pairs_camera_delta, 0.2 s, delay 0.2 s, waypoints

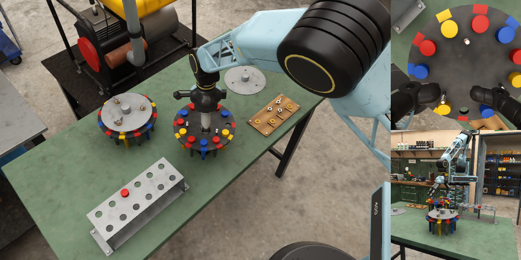R 33 -33 1077, 0 59 81, -1 -81 59, 37, tips 0 -32 157, 30 112 168, 0 29 159, -30 117 163. Base. Camera 1036, 0 -59 -80

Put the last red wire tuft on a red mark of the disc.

position x=-108 y=+85 z=-58 rotation rx=-0.1 ry=-0.1 rz=-0.1 grip=-1 thumb thumb_x=+0 thumb_y=+0 thumb_z=+0 index index_x=+0 index_y=+14 index_z=-11 middle middle_x=+0 middle_y=+0 middle_z=+0 ring ring_x=+0 ring_y=+8 ring_z=-6 | base forward=+0 left=+0 turn_left=+0.0
